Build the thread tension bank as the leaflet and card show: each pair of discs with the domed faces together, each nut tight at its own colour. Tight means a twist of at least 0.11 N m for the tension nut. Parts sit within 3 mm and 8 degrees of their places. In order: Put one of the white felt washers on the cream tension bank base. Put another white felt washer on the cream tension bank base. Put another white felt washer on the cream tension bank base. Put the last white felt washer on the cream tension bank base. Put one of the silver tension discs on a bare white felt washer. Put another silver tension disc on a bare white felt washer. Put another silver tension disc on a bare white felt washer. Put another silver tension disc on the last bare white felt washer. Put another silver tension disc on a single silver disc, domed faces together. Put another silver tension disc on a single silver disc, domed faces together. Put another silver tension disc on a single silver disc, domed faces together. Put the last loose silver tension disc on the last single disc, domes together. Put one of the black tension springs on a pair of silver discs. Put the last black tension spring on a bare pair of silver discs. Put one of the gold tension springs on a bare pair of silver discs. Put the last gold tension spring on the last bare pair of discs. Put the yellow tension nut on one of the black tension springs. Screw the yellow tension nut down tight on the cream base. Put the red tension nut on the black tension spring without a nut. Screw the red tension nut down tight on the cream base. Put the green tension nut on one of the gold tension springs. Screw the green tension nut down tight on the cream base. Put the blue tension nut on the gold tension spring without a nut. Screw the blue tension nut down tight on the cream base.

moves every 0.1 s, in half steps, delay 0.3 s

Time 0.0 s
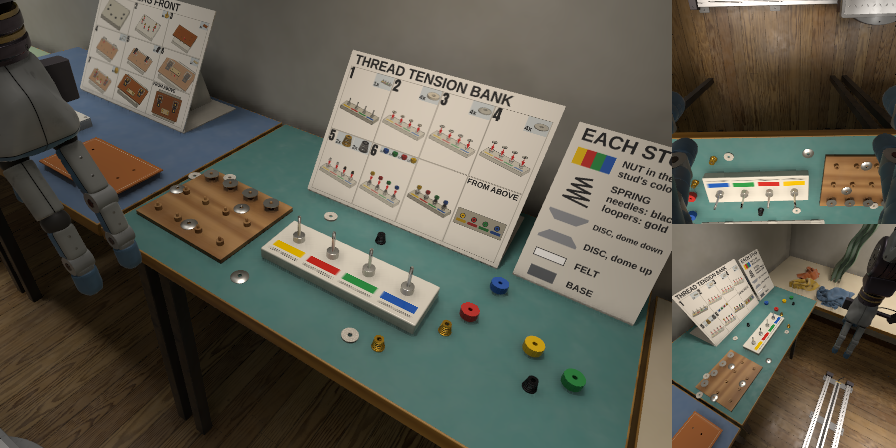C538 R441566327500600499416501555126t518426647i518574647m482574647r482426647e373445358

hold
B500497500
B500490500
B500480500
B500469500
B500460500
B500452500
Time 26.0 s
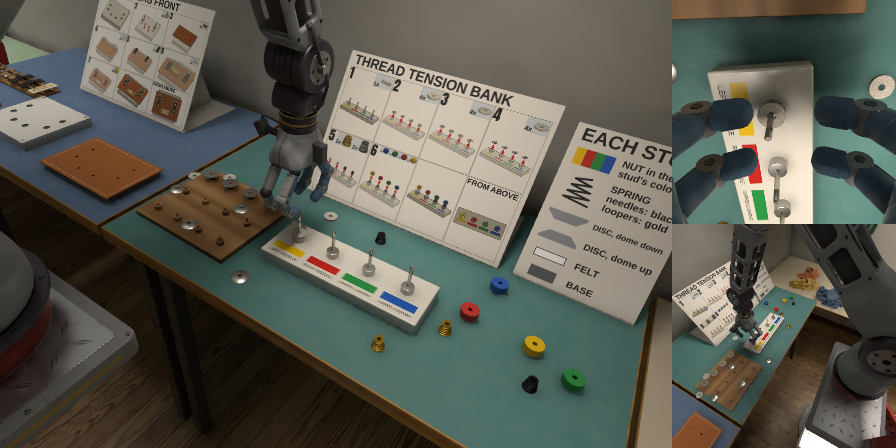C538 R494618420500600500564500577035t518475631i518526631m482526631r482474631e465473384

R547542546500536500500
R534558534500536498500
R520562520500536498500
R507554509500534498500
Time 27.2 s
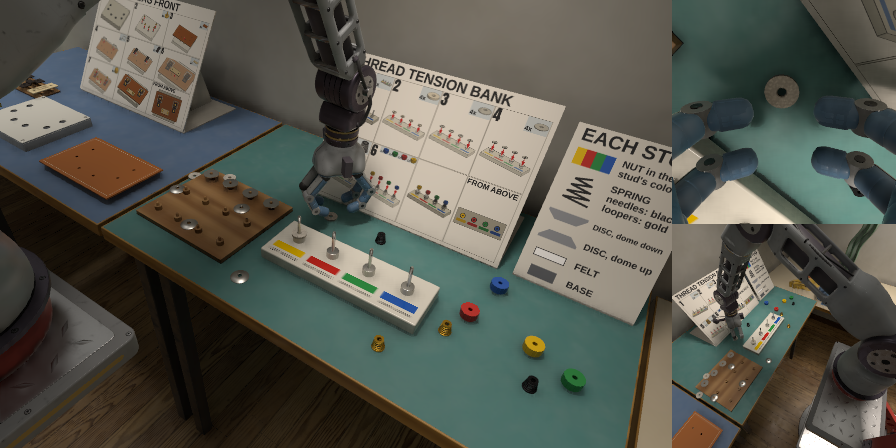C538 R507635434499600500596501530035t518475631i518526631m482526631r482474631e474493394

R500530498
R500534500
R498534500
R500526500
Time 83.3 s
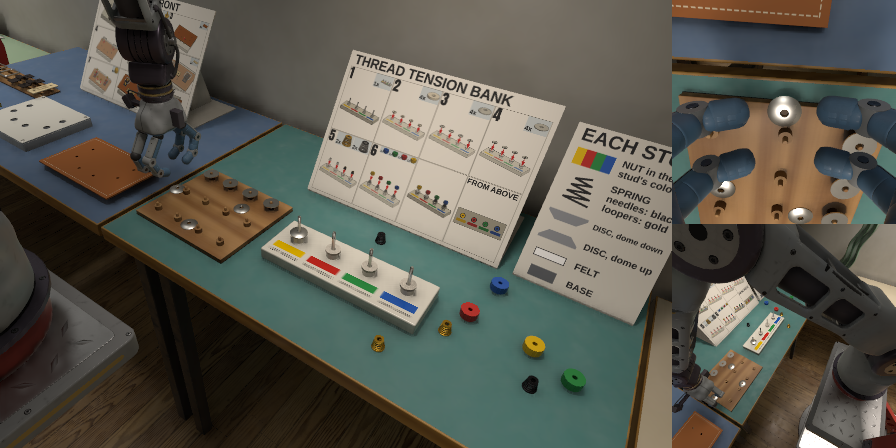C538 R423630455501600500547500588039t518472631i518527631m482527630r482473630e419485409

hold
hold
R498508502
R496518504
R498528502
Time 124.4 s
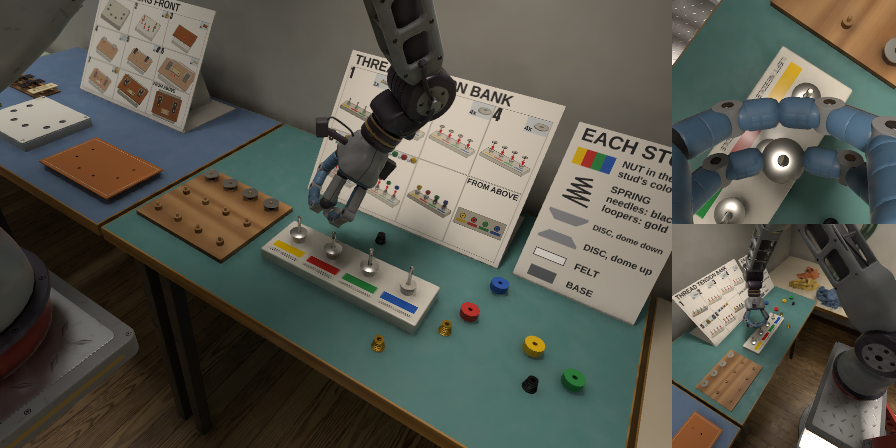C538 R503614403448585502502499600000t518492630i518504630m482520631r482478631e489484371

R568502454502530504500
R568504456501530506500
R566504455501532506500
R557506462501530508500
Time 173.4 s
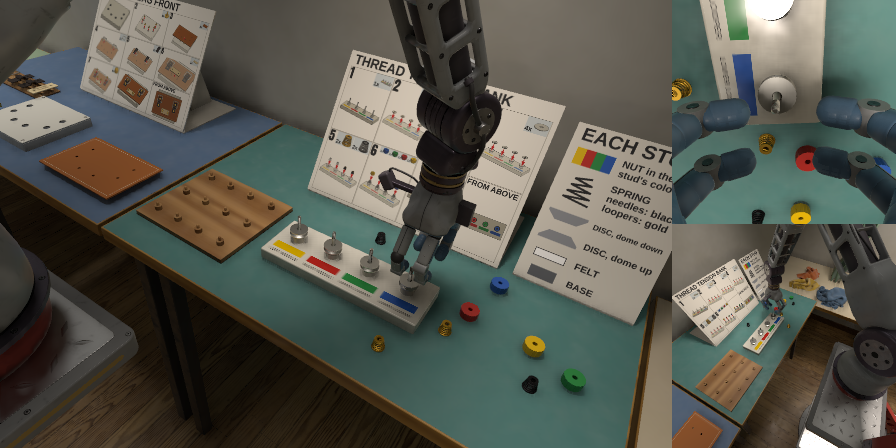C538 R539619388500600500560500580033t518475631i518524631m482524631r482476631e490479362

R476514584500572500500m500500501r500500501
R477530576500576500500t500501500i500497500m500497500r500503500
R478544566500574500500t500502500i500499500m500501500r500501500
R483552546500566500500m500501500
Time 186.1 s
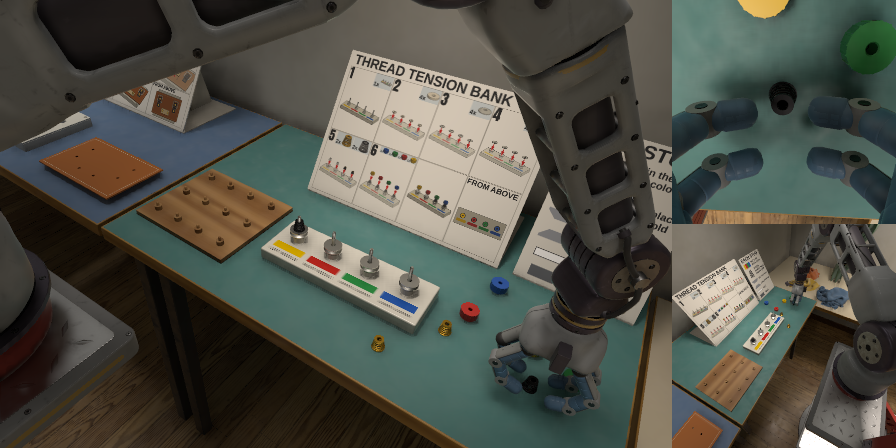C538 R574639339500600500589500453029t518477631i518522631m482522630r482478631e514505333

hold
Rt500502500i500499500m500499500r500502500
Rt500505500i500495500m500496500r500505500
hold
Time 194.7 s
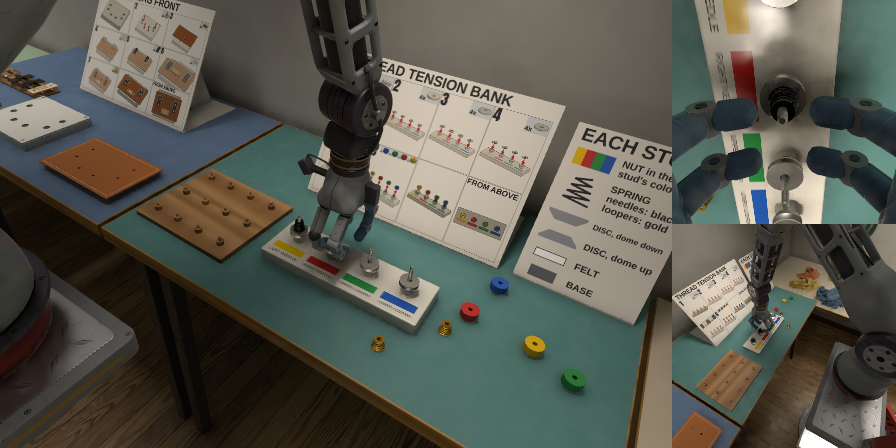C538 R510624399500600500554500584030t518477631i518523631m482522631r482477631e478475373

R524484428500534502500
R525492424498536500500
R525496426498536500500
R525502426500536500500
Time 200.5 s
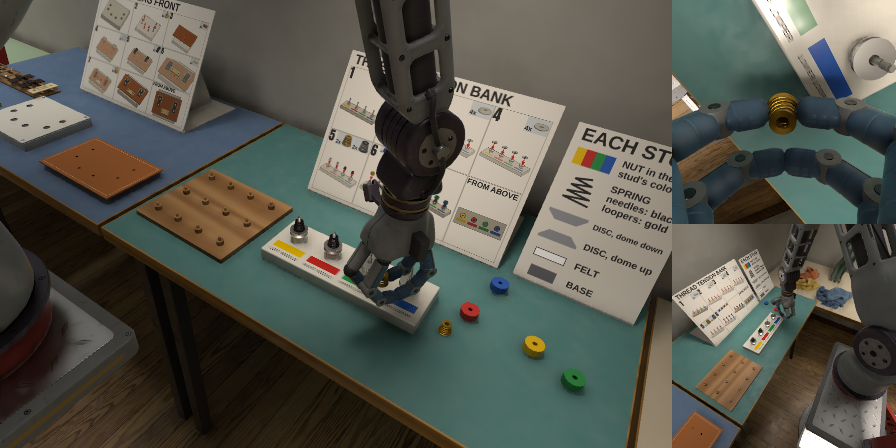C538 R525620370500600500586500550015t518484631i518515631m482506630r482494630e487472354

R499500556502464500500
R501500546500466500500
R502500532500470500500
R501500524500476500500
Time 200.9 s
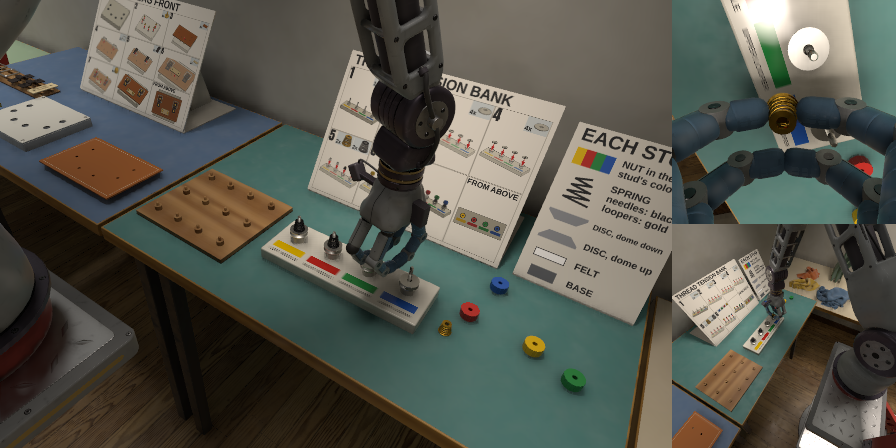C538 R525619385500600500568500574015t518484631i518515631m482506630r482494630e485474362

R501500512502486500500
hold
hold
hold
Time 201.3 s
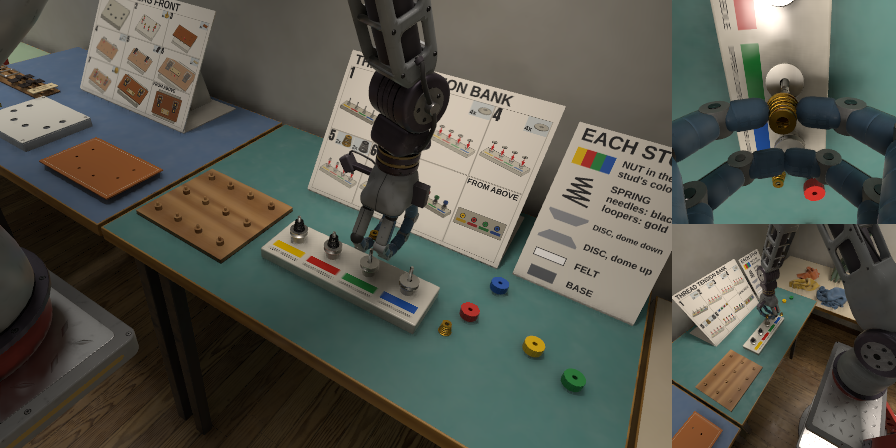C538 R525619390500600500554500584015t518484631i518515631m482506630r482494630e485475365

R500508500
R498516498
R498520498
R500516500
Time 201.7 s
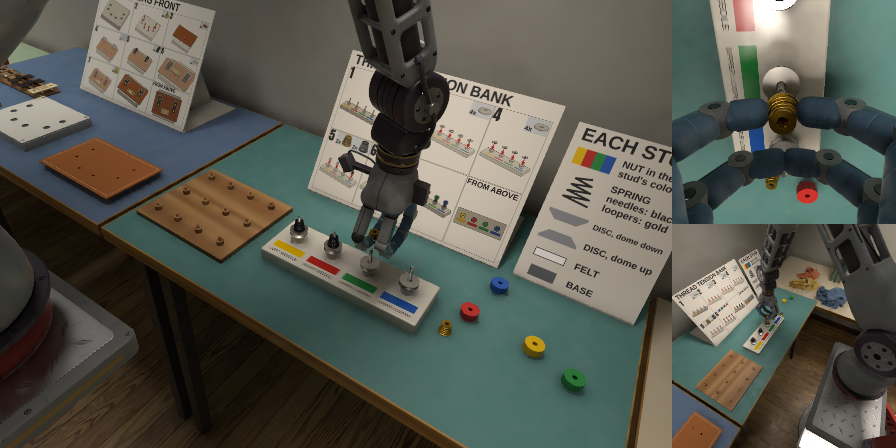C538 R525620390500600500554500584015t518484631i518515631m482506630r482494630e485475365

R500512500
R500512500
R500516500
R500520500
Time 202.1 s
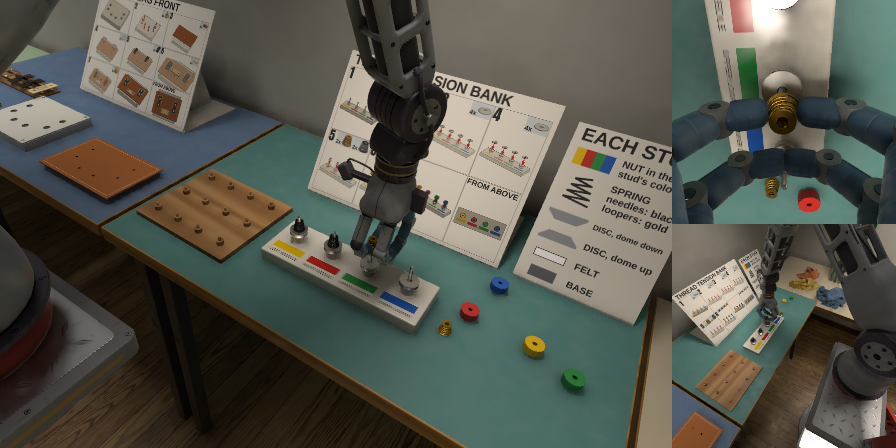C538 R525624390500600500554500584015t518484631i518515631m482506630r482494630e486478366

R500522500
R500524500
R500522500
R500516500t500503499i500495498m500497498r500503498
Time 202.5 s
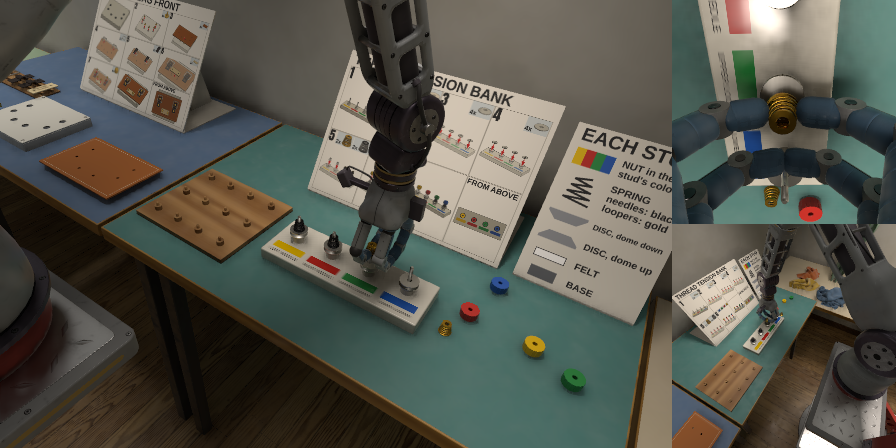C538 R525628390500600500554500584015t518484631i518515631m482506630r482494630e488481367

Rt500501499i500498499m500499499r500501499
R500502500t500499500i500501500m500501500r500499500
hold
R500500500498500500500t500499500i500501500m500501500r500499500
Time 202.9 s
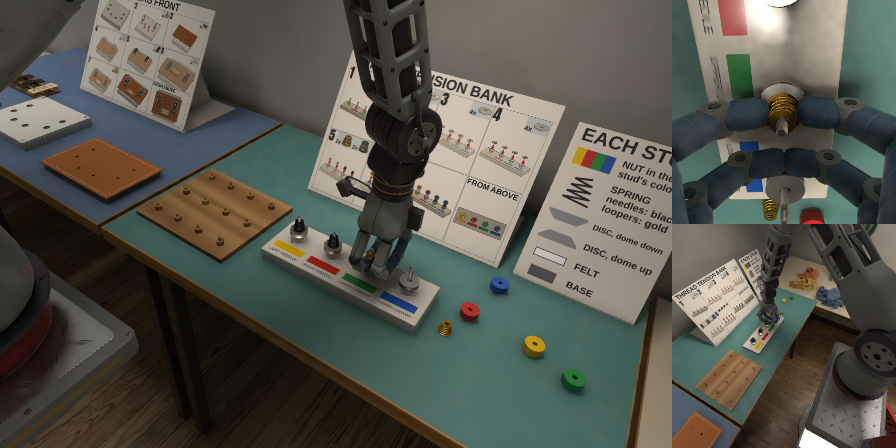C538 R525631390500600500554500584015t518484631i518515631m482506630r482494630e490483368

Rt500499500i500501500m500501500r500499500
Rt500497500i500503500m500503500r500497500
Rt500494500i500506500m500509500r500492500
Rt500493500i500509499m500514500r500486500
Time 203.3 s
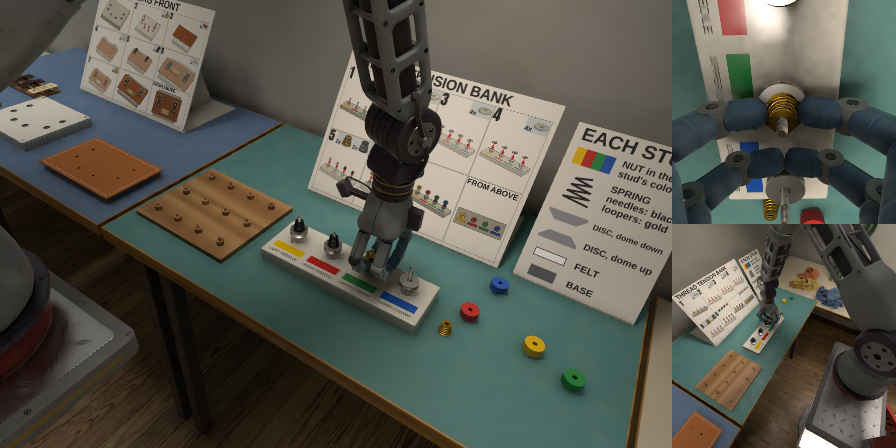C538 R525631390500600500554500584018t518483631i518517631m482508630r482492630e490483368

Rt500496500i500506500
Rt500499500i500502500
Rt500501500i500499500
Ri500498500
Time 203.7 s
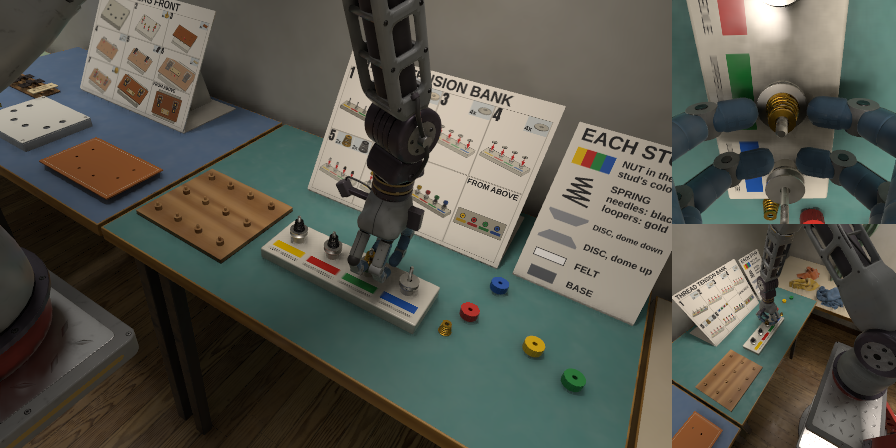C538 R525631390500600500554500584032t518476631i518524630m482519630r482481630e490483368

hold
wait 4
R500490500
R500478500
R500464500
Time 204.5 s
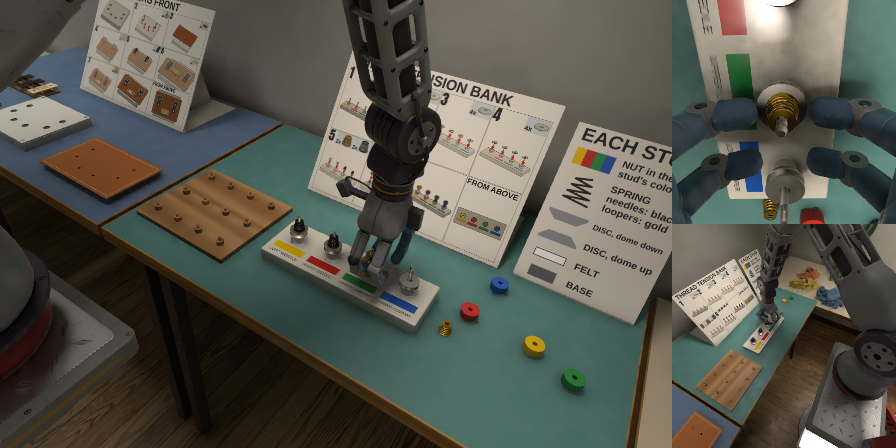C538 R525631390500600500554500584030t518477631i518523630m482522630r482478630e490483368

R500458500
R498462500
R500472500
R500484500
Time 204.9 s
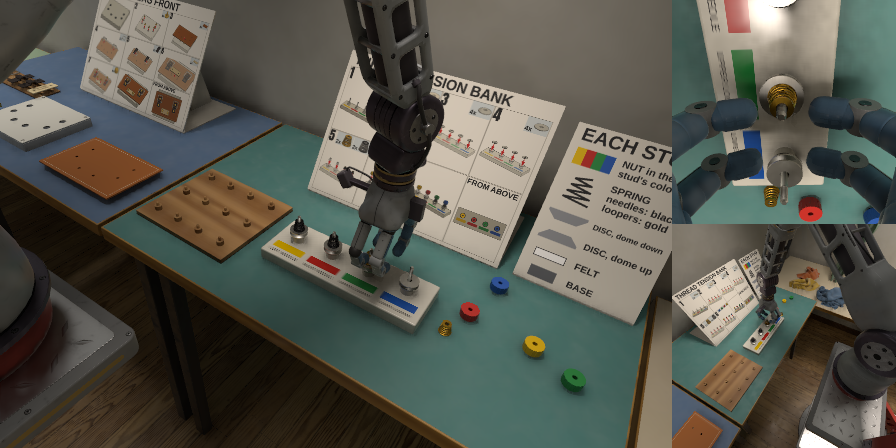C538 R525623390500600500554500584030t518477631i518523630m482522630r482478630e487478366

hold
hold
hold
Rt500498502i500502502m500502502r500498502
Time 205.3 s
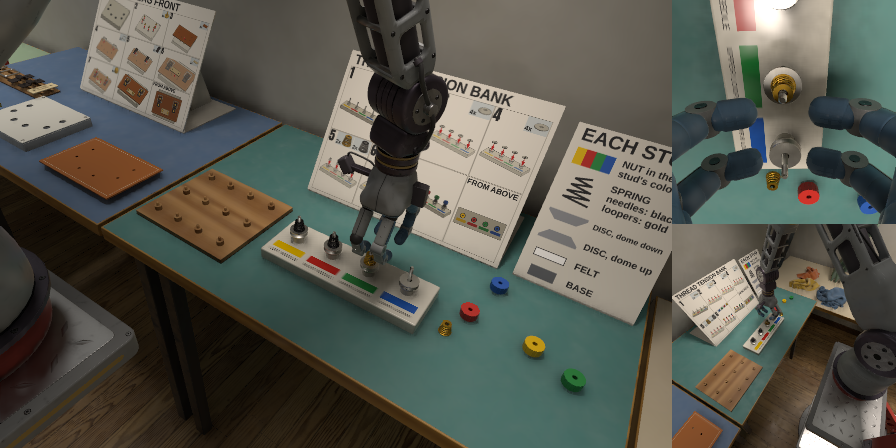C538 R525620390500600500554500584030t518477631i518523630m482522630r482478630e485475365

Rt500488511i500513511m500513511r500487511
Rt500473516i500531517m500532517r500469517
Rt500458513i500539514m500539514r500461514
Ri500533506m500534506r500467506
Rt500478499i500522499m500523499r500477499
Rt500490498i500511498
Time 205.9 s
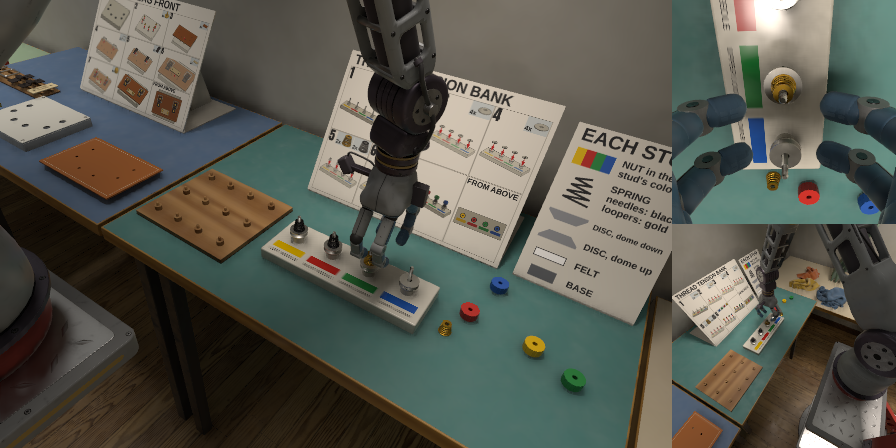C538 R525620390500600500554500584071t518457645i518544645m482544645r482456645e485476365

Rm500505499
hold
hold
R502496498t500508500i500496500m500496500r500504500
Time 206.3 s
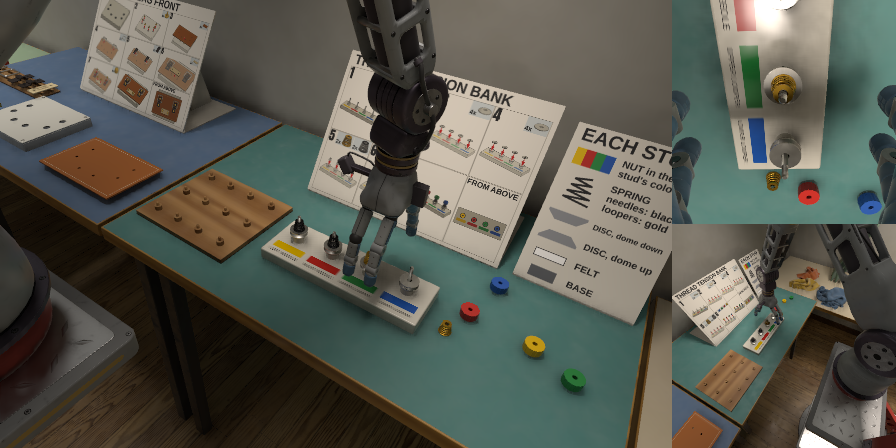C538 R525620390500600500554500584126t518427647i518573647m482573647r482427647e485476365

R507490495500502500500t500512500i500493500m500492500r500507500
R516488488t500512500i500490500m500490500r500510500
R522490480500502500500t500508500i500490500m500490500r500510500
R529492475500502500500t500506500i500490500m500490500r500510500
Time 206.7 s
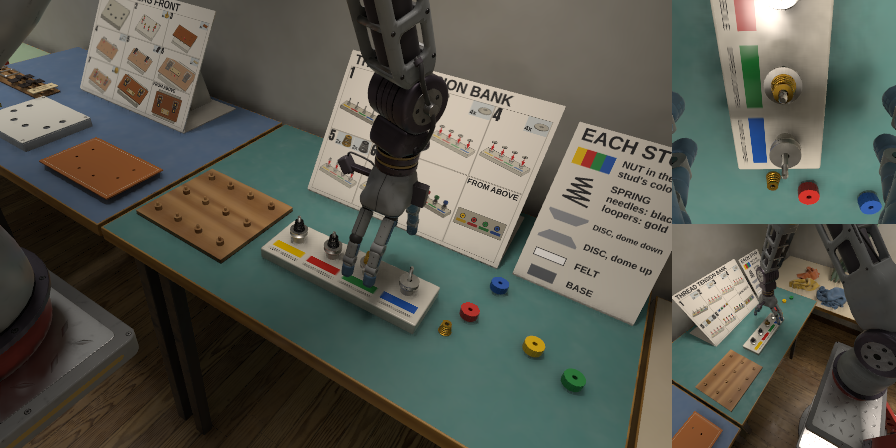C538 R526619389500600500554500584120t518434647i518569647m482570647r482430647e485475364

R533494472500502500500t500504500i500490500m500489500r500511500
R536496470500504500500t500504500i500489500m500489500r500511500
R536498470t500505500i500489500m500489500r500511500
R534500470500502500500t500507500i500489500m500489500r500511500
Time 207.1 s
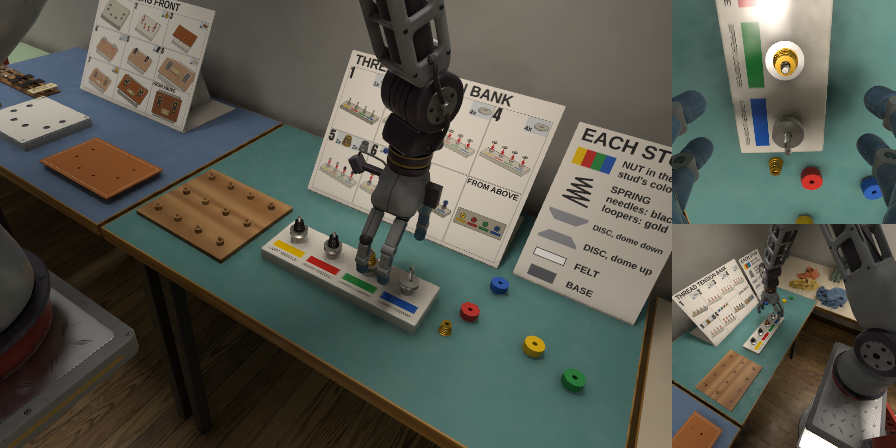C538 R531617385500600500555500583097t518443647i518557647m482557647r482443647e487475361

R536500470500502500500t500508500i500489500m500489500r500512500
R536500468t500508500i500488500m500488500r500512500
R536502470500502500500t500508500i500488500m500488500r500512500
R536504470t500508500i500488500m500488500r500511500
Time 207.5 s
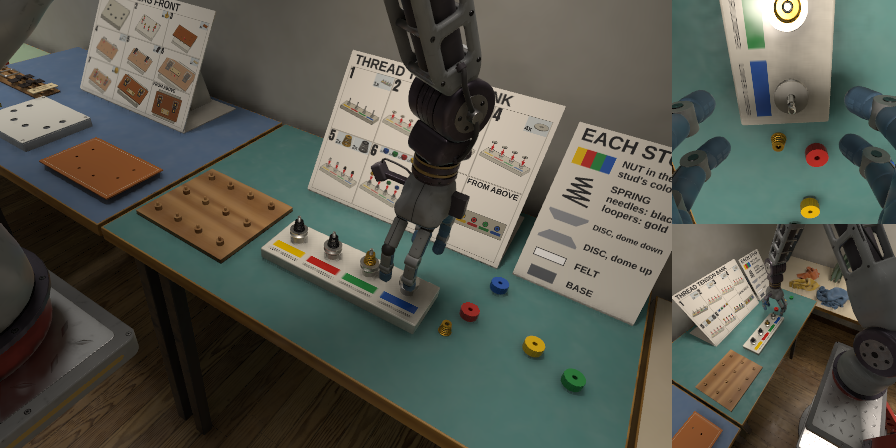C538 R538617379500600500557500582080t518450647i518545647m482545647r482455647e491476356

R536508470500504498500t500508500i500488500m500488500r500511500
R534512470t500509500i500488500m500488500r500512500
R532516471500502500500t500510500i500494500m500494500r500506500
R529522475500502500500t500511500i500496500m500495500r500505500
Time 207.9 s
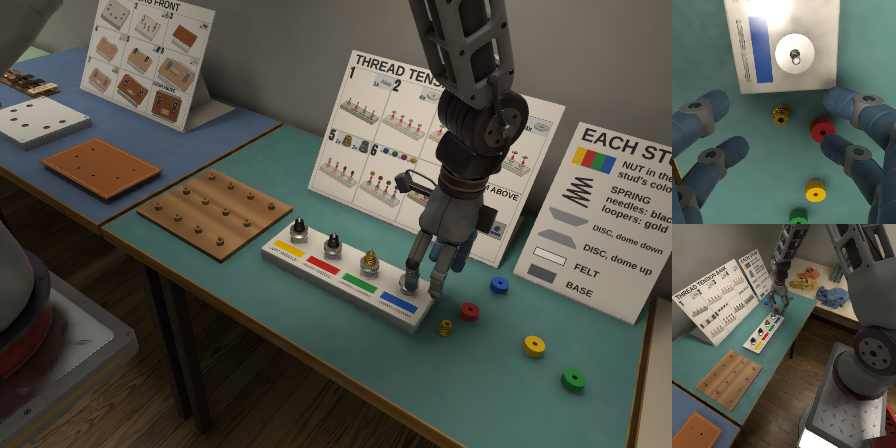C538 R546618372500600500558500581055t518460647i518531647m482531647r482469647e495479352

R524528481500502500500t500511500i500498500
R518530486500502500500t500502499i500495499m500495499r500505499
R509528491500502500500t500504498i500491497m500491497r500509497
R504522496t500503500i500500499m500501500r500499500
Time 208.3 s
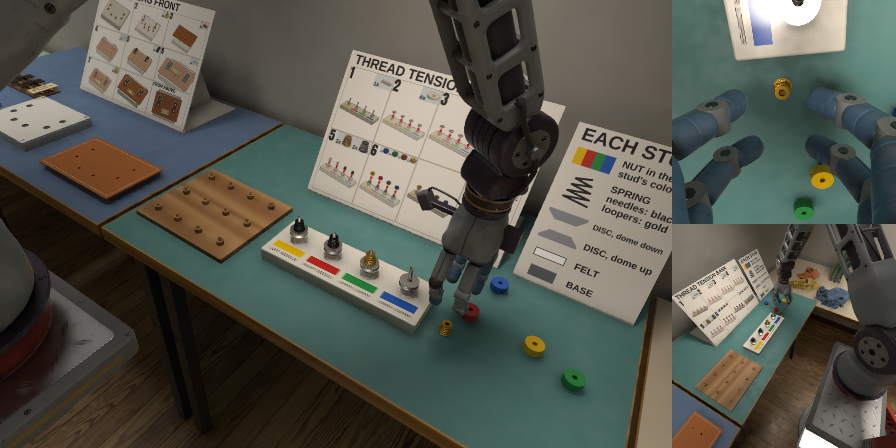C538 R552622367500600500560500580034t518472647i518522647m482522647r482478647e499484349

R502514498500502500500t500503500i500499500m500499500r500501500
Rt500504499i500496499m500496499r500504499
R500502500t500501500i500503501m500503500r500498500
Rt500500501m500504501r500496501
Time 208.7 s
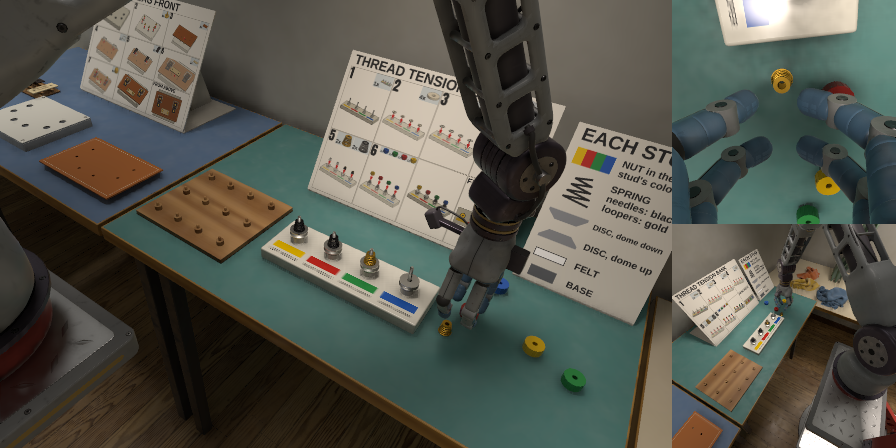C538 R554627365500600500561500580024t518478646i518517645m482518646r482482646e502488349

hold
R500502500
R500516500500496498500
R502534498500494498500
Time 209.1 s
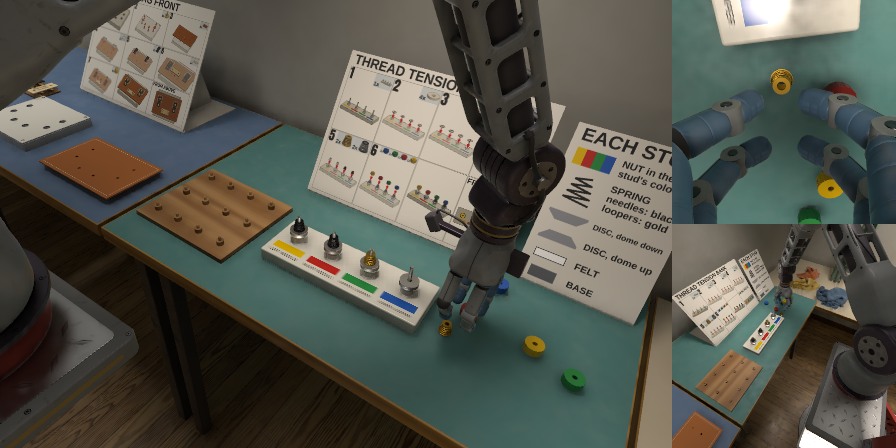C538 R554628365500600500561500579025t518479647i518520646m482520646r482480646e502488349

R502542498500494500500
R500540500
R500532500
R500526500
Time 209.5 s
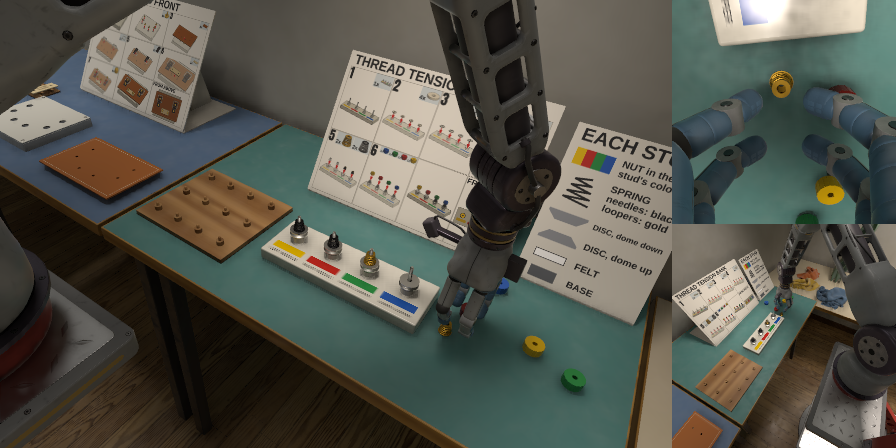C538 R554633365500600500558500581026t518479647i518521646m482521647r482479647e504492349

R500514500
hold
hold
Rt500502500i500499500m500498500r500502500
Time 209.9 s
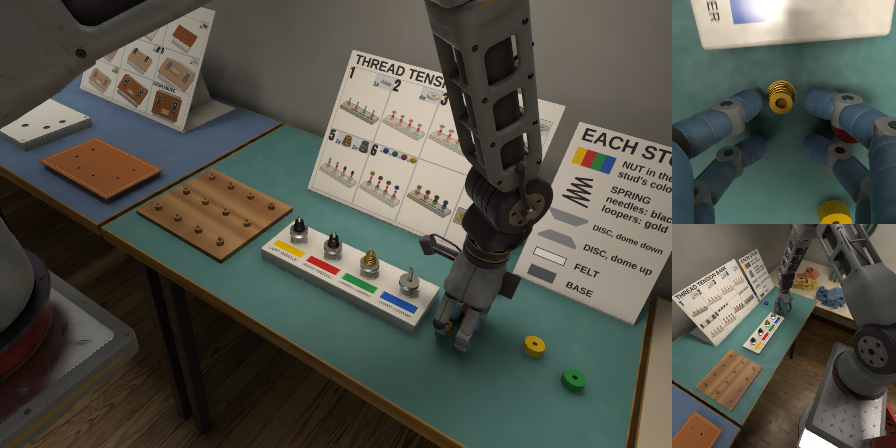C538 R554639365500600500558500581026t518479647i518521646m482521647r482479647e506496350

Rt500505500i500496500m500495500r500505500
Rt500505500m500495500
Rt500505500i500496500m500495500r500505500
Rt500505500i500496500m500495500r500505500
Rt500505500i500496500m500495500r500505500
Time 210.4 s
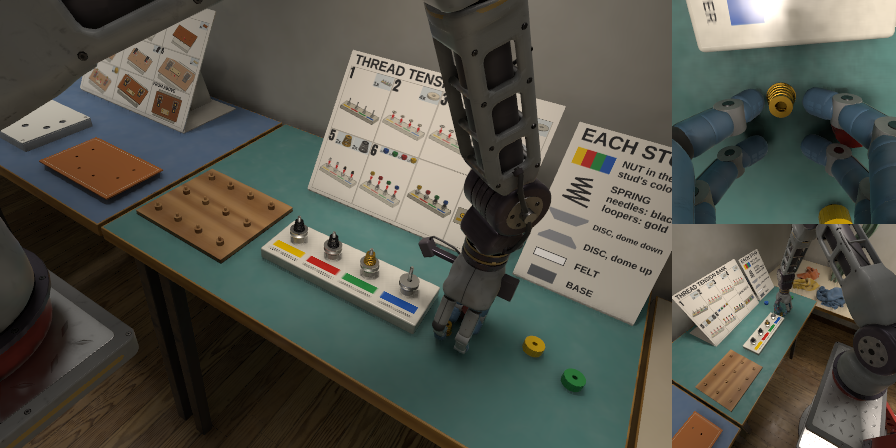C538 R554639365500600500558500581021t518482647i518519646m482518647r482482647e506496350

Rt500500499i500501500m500495500r500505500
Rt500499500m500495500r500505500
Rm500495500r500505500
Ri500499500m500495500r500505500
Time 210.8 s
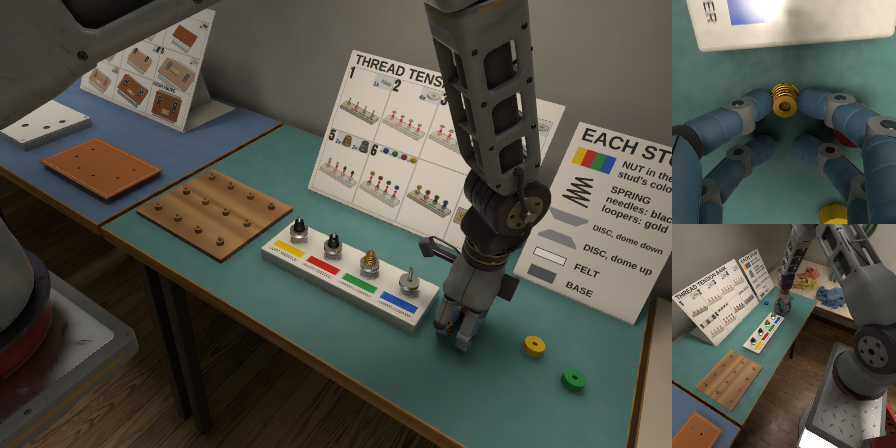C538 R554639365500600500558500581015t518486647i518517647m482511647r482488647e506496350

Rt500502499m500499499r500501499
Rt500506498i500493498m500494497r500506497
Rt500508497i500490497m500491496r500508496
Rt500506498i500492497m500493497r500507497
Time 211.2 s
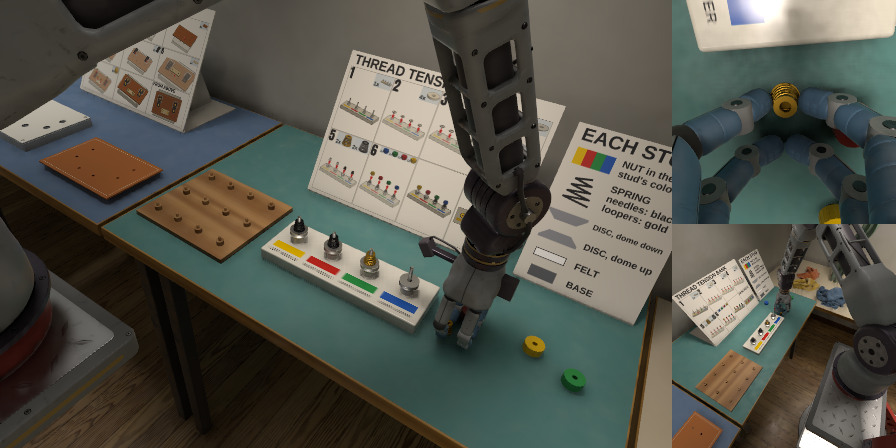C538 R554639365500600500558500581017t518485647i518517647m482507647r482493647e506496350

hold
Ri500492497
R500494500
R500486500m500493497
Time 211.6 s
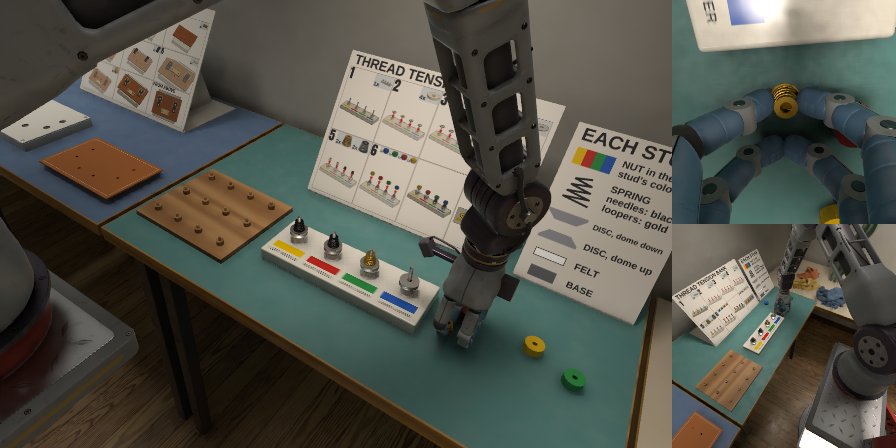C538 R554639365500600500558500581013t518487646i518516646m482506646r482493646e506496350

R500472500r500507497
R500460500
R498444502t500506498i500491497
R495434507
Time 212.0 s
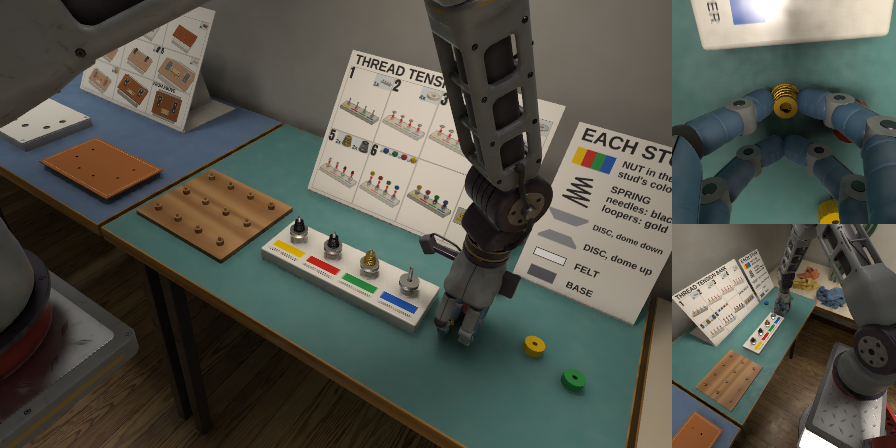C538 R554636365500600500558500581013t518487646i518516646m482506646r482493646e505494350

R486428516500498500500
R477430526500496500500
R463448538500496500500
R454470545500496502500
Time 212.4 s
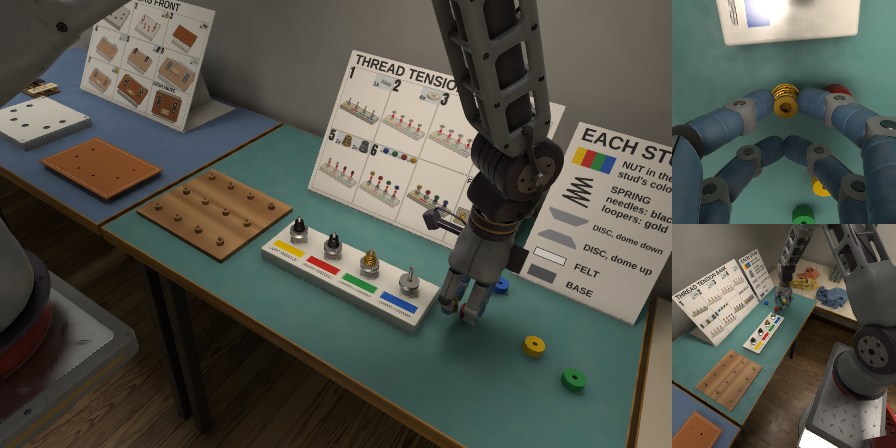C538 R553623367500600500558499582013t518487646i518516646m482506646r482493646e499484349

R454488547500496502500
R461496538
R473500527500498500500
R482502520500498500500
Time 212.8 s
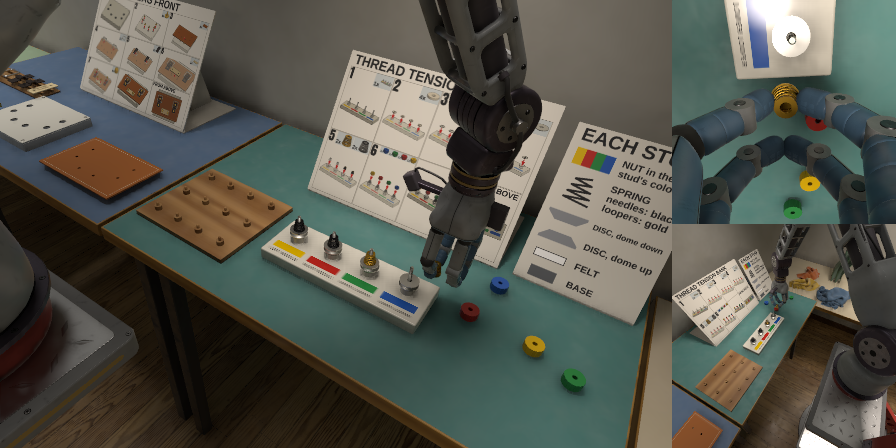C538 R544615375500600500555500583013t518487646i518516646m482506646r482493646e492477353

hold
R498500504
hold
hold
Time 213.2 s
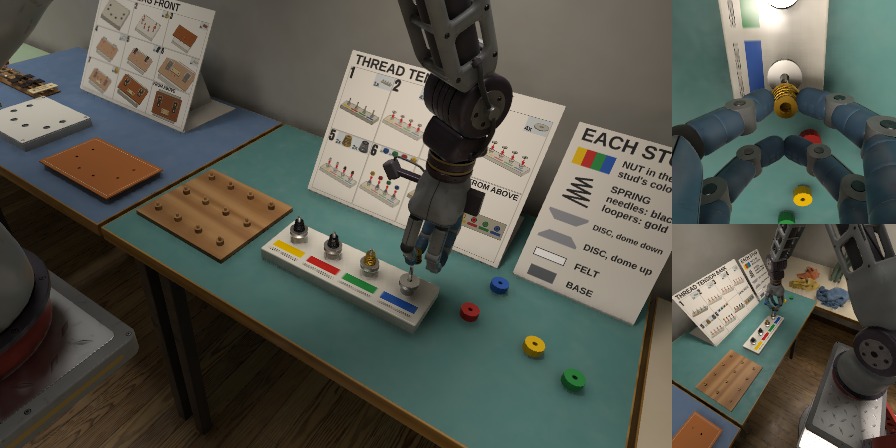C538 R540615380500600500554500584013t518487646i518516646m482506646r482493646e490476356

R500508498
R500516498
R500518498
R500516500
R500512500
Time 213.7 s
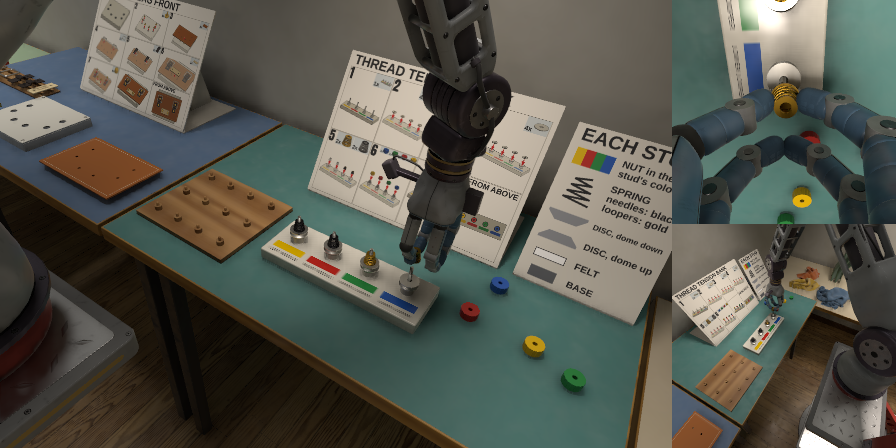C538 R540616380500600500554500584013t518487646i518516646m482506646r482493646e491477356

R500512500
R500516500
R500520500
R500522500
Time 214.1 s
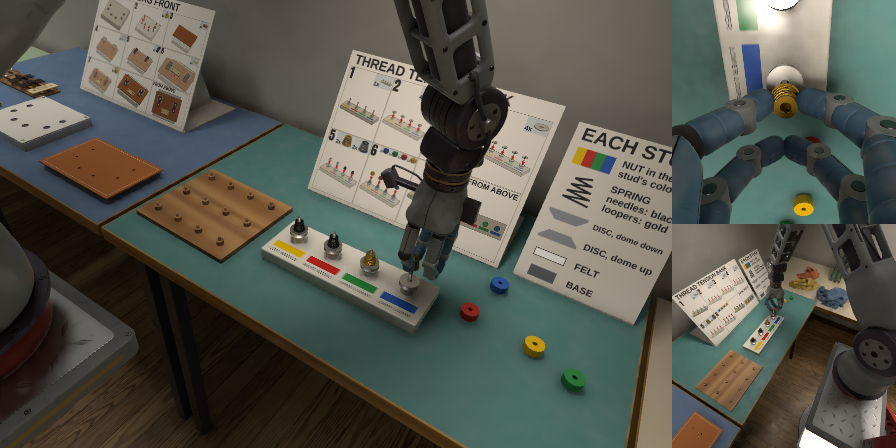C538 R540619379500600500554500584013t518487646i518516646m482506646r482493646e492478357

R500522500
R500522500
R500516500t500504499i500494498m500495498r500505498
R500508500t500501499i500498499m500498499r500502499
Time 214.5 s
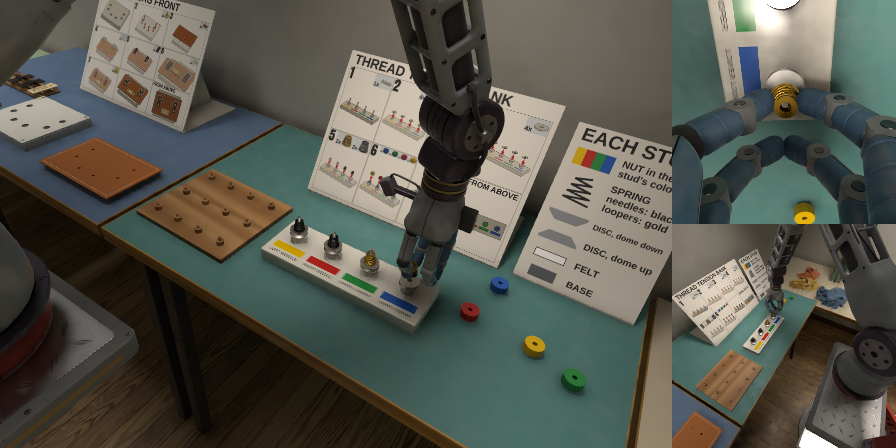C538 R540624379500600500554500584013t518487646i518516646m482506646r482493646e494482358

Rt500499500i500501500m500501500r500499500
hold
Rt500499500i500501500m500501500r500499500
Rt500499500i500501500m500501500r500499500
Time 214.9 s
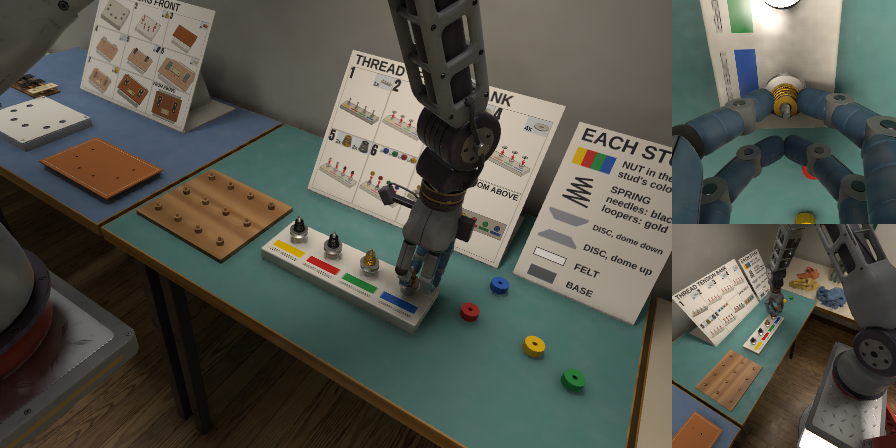C538 R540626379500600500554500584015t518486647i518517646m482507646r482492646e495483358

Rt500497500i500503500m500503500r500497500
Rt500494500i500506500m500509500r500491500
Rt500494500i500506500m500512500r500489500
Rt500497500i500504500r500490501
Rt500499500i500501500m500507501
Ri500499500
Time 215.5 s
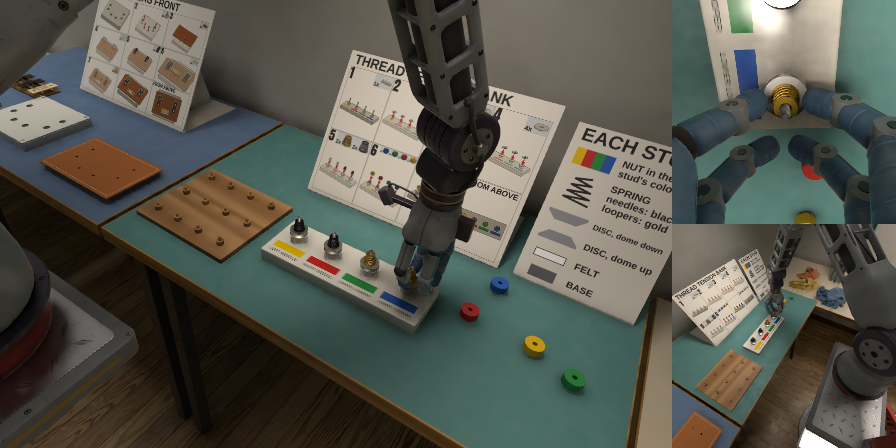C538 R540626379500600500554500584028t518479647i518523647m482516646r482483646e495483358

Ri500498500r500499500
Ri500497500
Ri500498500
hold
hold
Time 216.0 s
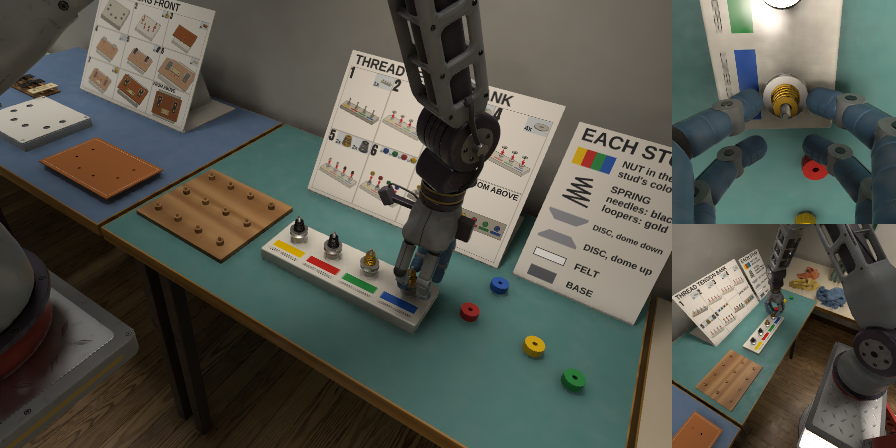C538 R540626379500600500554500584026t518479647i518521647m482521647r482479647e495483358

R500486500
R502470498
R511452495
R525448489500498500500t500501500m500499500r500501500
R553456476500488500500i500499500
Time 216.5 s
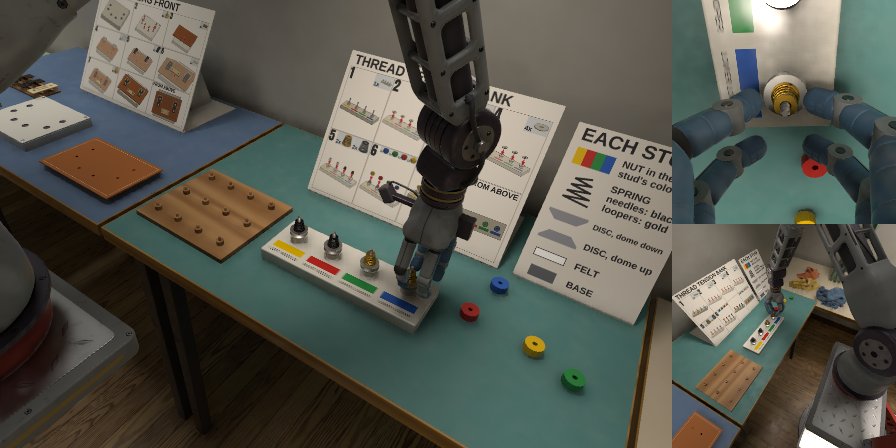C538 R540623379500600500554500584026t518479647i518521647m482521647r482479647e494481358

R577470463500476500500
R590484456500462500500
R592494456500448500500
R592504456500434500500
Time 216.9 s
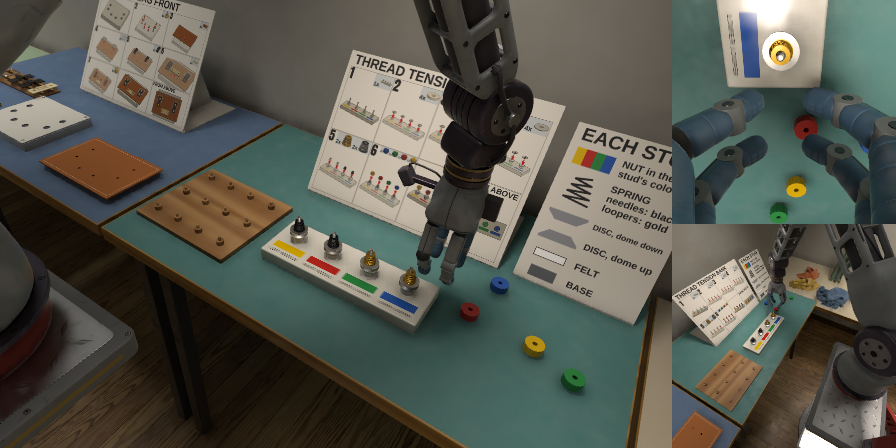C538 R550614375500600500547500588025t518480647i518520646m482520647r482480647e494479352

R590510456500426500500
R585524460500420500500
R577540465500420498500
R555550474500430498500
